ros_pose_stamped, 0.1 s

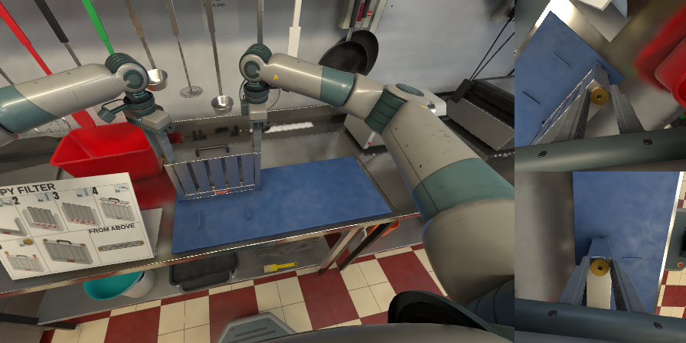R 649 -119 242, 0 0 -100, -99 13 0, 36. L 652 179 242, 0 1 -100, 65 76 1, 36. Base. Head -12 49. Camera 135 -15 704, 64 -13 -76, -20 -98 0
right_pose: {position: {x: 0.6490, y: -0.1192, z: 0.2418}, orientation: {x: 0.661, y: -0.751, z: 0.000, w: 0.002}}
right_gripper: {position: 0.0357}
left_pose: {position: {x: 0.6523, y: 0.1790, z: 0.2416}, orientation: {x: -0.345, y: -0.938, z: -0.004, w: 0.001}}
left_gripper: {position: 0.0360}
base: {forward: 0.0000, left: 0.0000, turn_left: 0.000}
head: {pan: -0.202, tilt: 0.851}

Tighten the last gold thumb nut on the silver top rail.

right_pose: {position: {x: 0.6493, y: -0.1188, z: 0.2418}, orientation: {x: 0.781, y: -0.624, z: 0.000, w: 0.002}}
left_pose: {position: {x: 0.6527, y: 0.1794, z: 0.2415}, orientation: {x: -0.181, y: -0.983, z: -0.003, w: 0.002}}
head: {pan: -0.199, tilt: 0.851}
